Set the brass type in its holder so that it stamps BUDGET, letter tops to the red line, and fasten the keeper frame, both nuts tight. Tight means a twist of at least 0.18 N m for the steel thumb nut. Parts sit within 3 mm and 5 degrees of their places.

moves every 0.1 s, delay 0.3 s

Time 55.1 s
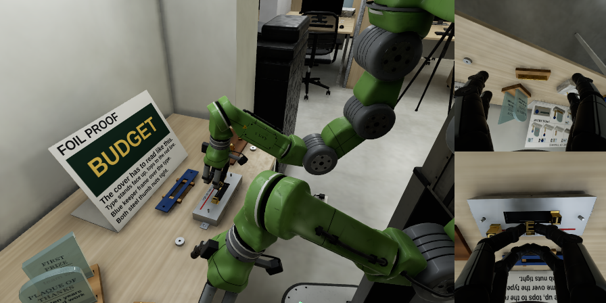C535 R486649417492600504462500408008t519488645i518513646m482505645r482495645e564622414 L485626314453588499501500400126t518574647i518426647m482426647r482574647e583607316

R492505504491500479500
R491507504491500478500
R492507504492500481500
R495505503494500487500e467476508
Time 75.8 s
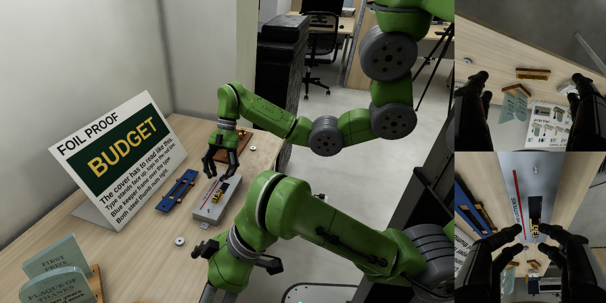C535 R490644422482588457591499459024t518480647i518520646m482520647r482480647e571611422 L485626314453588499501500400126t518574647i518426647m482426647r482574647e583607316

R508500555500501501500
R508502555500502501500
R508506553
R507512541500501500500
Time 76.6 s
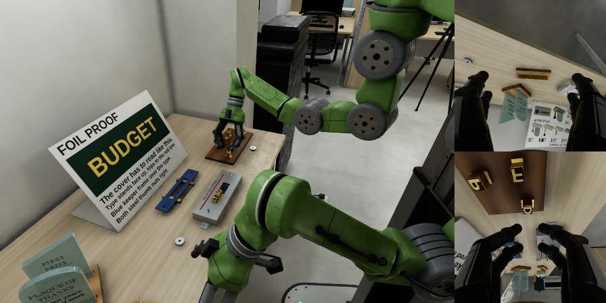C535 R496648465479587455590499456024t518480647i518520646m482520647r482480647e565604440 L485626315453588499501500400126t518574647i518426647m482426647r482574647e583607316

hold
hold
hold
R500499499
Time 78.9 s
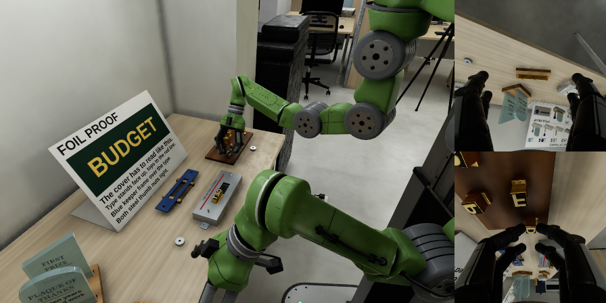C535 R496655467478587456589500455014t518487647i518517647m482515647r482486647e565607440 L485626315453588499501500400126t518574647i518426647m482426647r482574647e583607316

Rm500494500r500505500
Rm500494500r500505500
Rt500510496i500483494m500486493r500514493
Rt500521490i500469485m500473482r500527482
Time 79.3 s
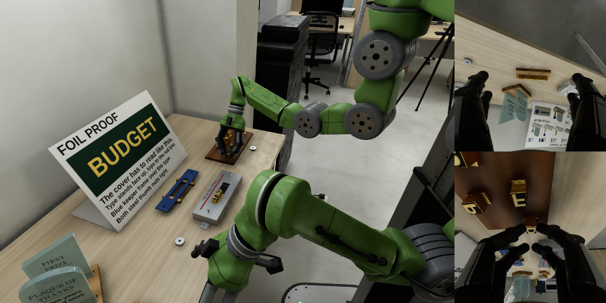C535 R496655467478587456589500455014t518487647i518517647m482509647r482491647e565607440 L485626315453588499501500400126t518574647i518426647m482426647r482574647e583607316

Rt500528484i500460476m500464472r500536472
Rr500535474
R501498499m500465474
R501493499
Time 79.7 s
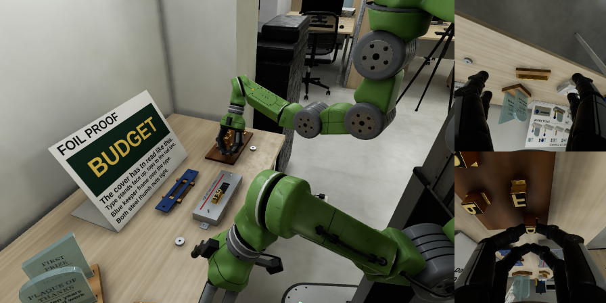C535 R496656467478587456589500455010t518488646i518514646m482505646r482495645e565607440 L485626315453588499501500400126t518574647i518426647m482426647r482574647e583607316

R501487500
R501480500
R500476497
R499477485
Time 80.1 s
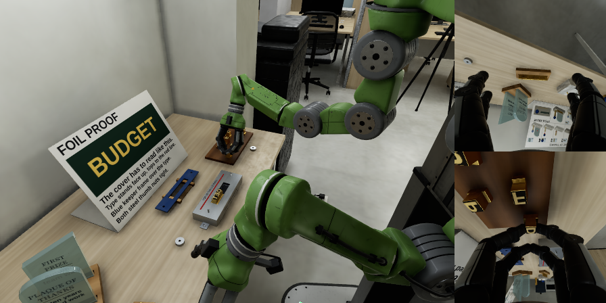C535 R496655467478587456589500455009t518489646i518514646m482505645r482495645e565607440 L485626315453588499501500400126t518574647i518426647m482426647r482574647e583607316

R498481469500499500500
R496487452500498500500
R495492441500498500500
R494497436500497500500e511508473
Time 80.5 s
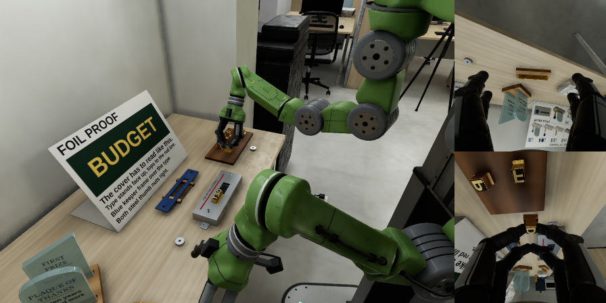C535 R496645463477587457589501455009t518489646i518514646m482505645r482495645e565604439 L485626315453588499501500400126t518574647i518426647m482426647r482574647e583607316

R494499436500497500500
R494501436499497500500
R495503438499498500500
R496505453499498500500
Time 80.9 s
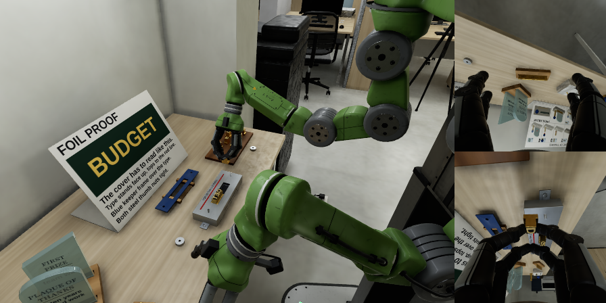C535 R493642438479588457591501458009t518489646i518514646m482505645r482495645e570607429 L485626314453588499501500400126t518574647i518426647m482426647r482574647e583607316

R498507470
R499504486
R501501496
hold
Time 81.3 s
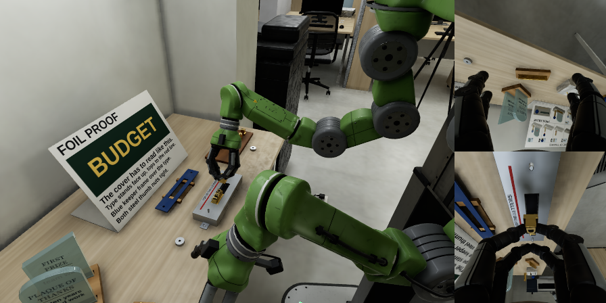C535 R491644416481588456592500461009t518489646i518514646m482505645r482495645e573611421 L485626314453588499501500400126t518574647i518426647m482426647r482574647e583607316

hold
R500502500
R500505501
R500509501499501500500
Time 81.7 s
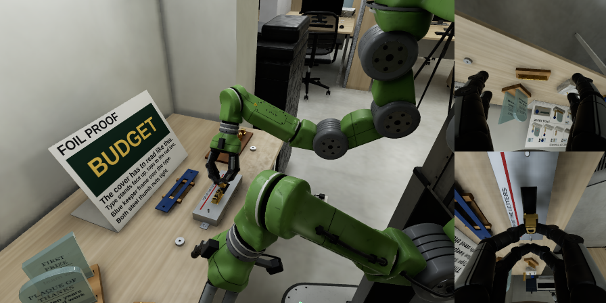C535 R491645414481587455592500461009t518489646i518514646m482505645r482495645e573612420 L485626314453588499501500400126t518574647i518426647m482426647r482574647e583607316

R500512500
R501511499
R501508499
R501507499
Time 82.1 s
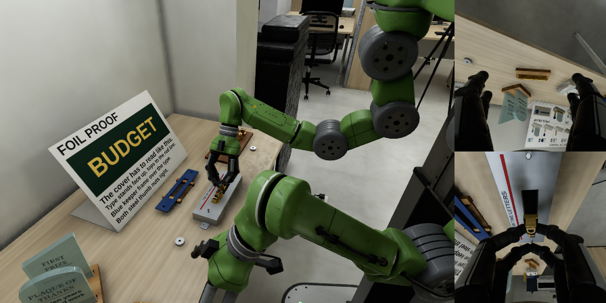C535 R490647414481587455592500461009t518489646i518514646m482505645r482495645e573613420 L485626314453588499501500400126t518574647i518426647m482426647r482574647e583607316

R501506499
R501504499
R500503499
R500502499
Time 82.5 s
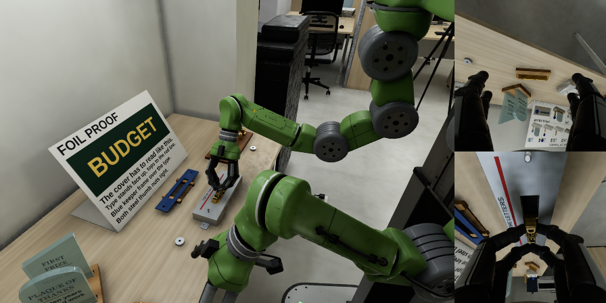C535 R490652414480587455592500460009t518489646i518514646m482505645r482495645e574615420 L485626314453588499501500400126t518574647i518426647m482426647r482574647e583607316

R501501499
hold
hold
Rt500521489i500470484m500472482r500528482
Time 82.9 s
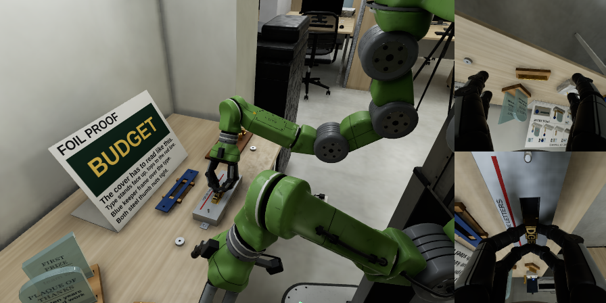C535 R490654413480587455592500460009t518489646i518514646m482505645r482495645e574615420 L485626314453588499501500400126t518574647i518426647m482426647r482574647e583607316

Rt500507497i500489496m500490495r500510495
Rt500499500i500500501m500501500r500499500
Rt500499500i500501500
Rt500499500i500501500m500501500r500499500
Rt500498499i500502499m500501499r500499499
Rt500495500i500505500m500507500r500493500
Rt500492500i500508500m500512500r500488500
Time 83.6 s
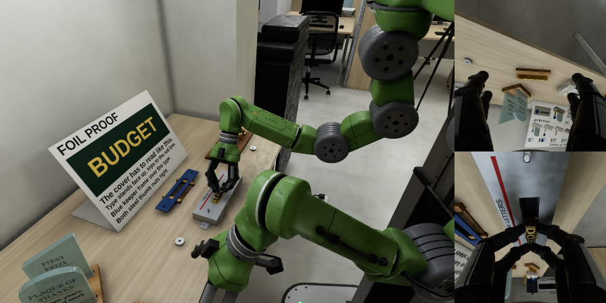C535 R490654413480587455592500460013t518487646i518516646m482507646r482493646e575615420 L485626314453588499501500400126t518574647i518426647m482426647r482574647e583607316

Rt500495501i500506501m500511501r500489501
Ri500502500
Ri500498500
Ri500497500m500502500
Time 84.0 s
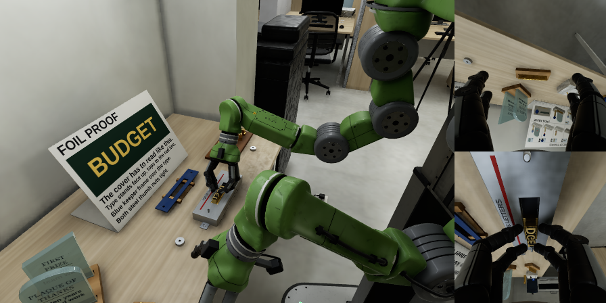C535 R490654413480587455592500460023t518481646i518521646m482513646r482487646e575615420 L485626314453588499501500400126t518574647i518426647m482426647r482574647e583607316

R501498500
R501488500r500499500
R501479502500501501500
R503478512500510500500
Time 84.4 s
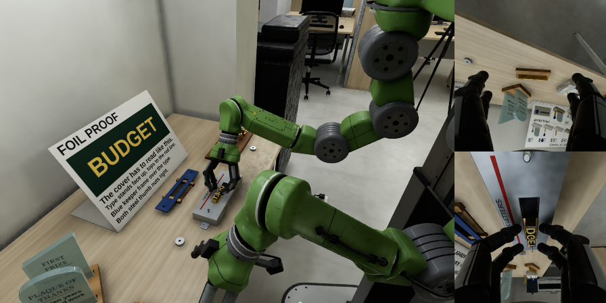C535 R490654413480587455592500460026t518479647i518522646m482519646r482481646e575615420 L485626314453588499501500400126t518574647i518426647m482426647r482574647e583607316

R505483524500522500500
R508489538500534500500
R508493549500543500500
R502497558500547500500
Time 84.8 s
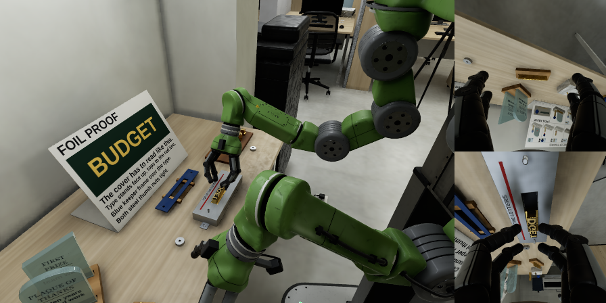C535 R490646417476587457587500451025t518479647i518520647m482520646r482480646e575614420 L485626314453588499501500400126t518574647i518426647m482426647r482574647e583607316

R495499563500549500500
R495500563500549500500
R500500562501549500500
R508500559501549500500
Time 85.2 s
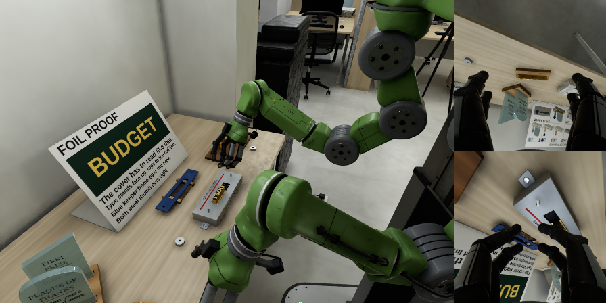C535 R492644435457587475550500413025t518479647i518520647m482520646r482480646e583617419 L485626314453588499501500400126t518574647i518426647m482426647r482574647e583607316

R515499554501548500500
R523499549501549500500
R527499546502549500500
R528499546502549500500e494497504
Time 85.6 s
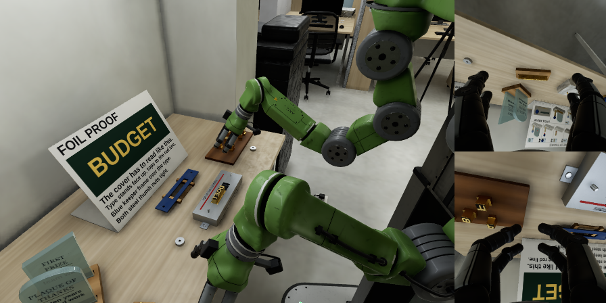C535 R493644466452587513473499404025t518479647i518520647m482520646r482480646e583619420 L485626315453588499501500400126t518574647i518426647m482426647r482574647e583607316

R525499547501548500500
R521500549501549499500
R517501551501549499500
R515503552501549499500
